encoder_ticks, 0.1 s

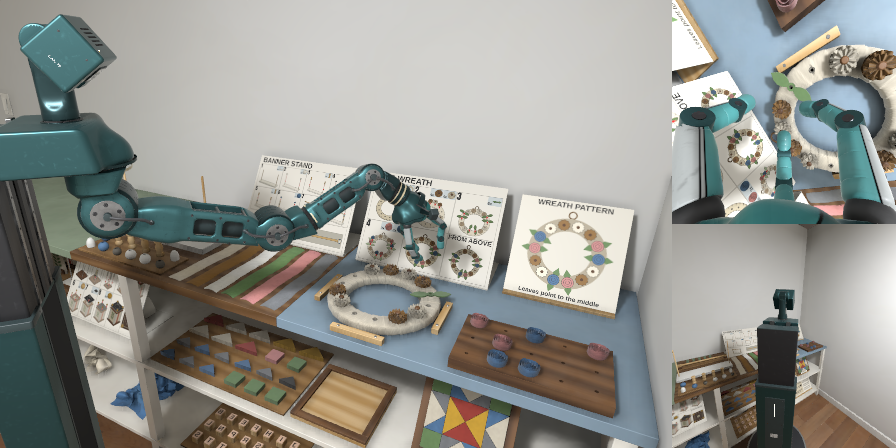R joints -3 68 51 -20 -63 -160, 791 -7 1025, 32 -9 -94, -90 28 -33, 52, tips 0 -47 153, 26 15 153, -24 14 153. Torso joints 586. Base. Camera 244 -962 1535, 29 88 -38, 95 -31 0
2009,2819,2631,1825,1335,230,52,0,-47,153,26,15,153,-24,14,153,586,0,0,2048

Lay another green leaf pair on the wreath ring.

2002,2804,2695,1844,1300,201,52,0,-47,153,26,15,154,-24,14,154,585,0,0,2048
